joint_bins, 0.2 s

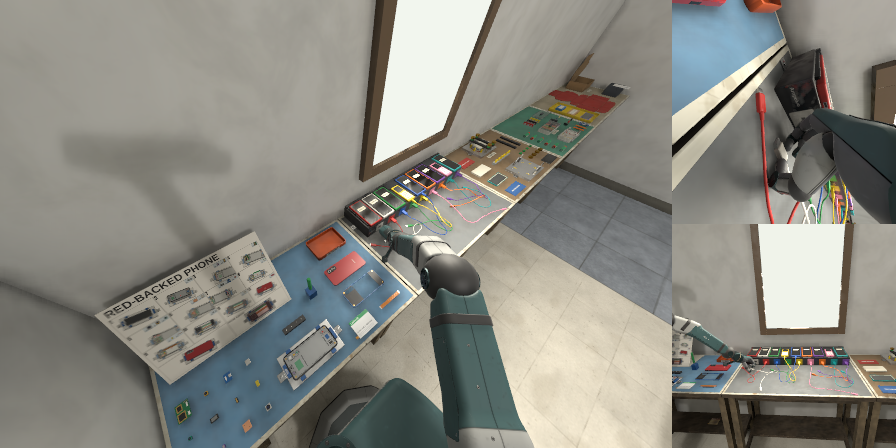R joints -49 72 67 -7 -40, 551 555 -1, 47 -4 -88, 17 98 4, 5, tips 16 32 106, 18 61 107, 6 43 74. Torso joints 698. Base. Head 52 50. Camera -14 232 826, 40 51 -77, 79 -62 0

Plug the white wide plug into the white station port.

128 129 126 128 128 15 128 125 128 127 131 129 128 128 128 128 128 128 128 128 128
